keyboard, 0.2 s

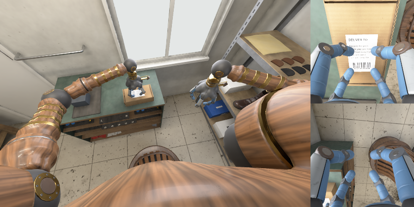R 307 637 389, 0 100 0, -52 0 -85, 60, tips 0 -40 179, 39 0 179, 0 40 179, -40 0 179. L -160 744 542, -1 100 2, 85 2 -52, 67, tips 0 42 177, 40 0 177, 0 -45 177, -45 0 177. Base. Camera 841, 0 87 50, 100 0 0

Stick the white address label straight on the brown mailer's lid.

L> d3 f6 w2 z5 thumb 0 3 1 index 4 0 2 middle 0 -3 1 ring -3 0 1
